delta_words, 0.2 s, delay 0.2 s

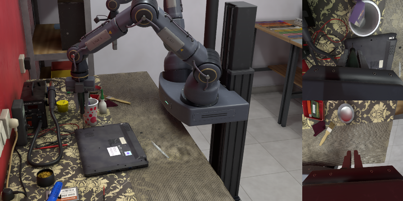R -186 514 1837, 0 100 0, -24 0 97, 8. L -276 620 1329, 0 100 -1, 100 0 7, 26. Base. Camera 747, 0 41 91, 100 -1 0

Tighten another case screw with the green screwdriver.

R right 0 open 1 L right 1 down 3 near 1 cw 52 tipright 1 close 26 B500500500
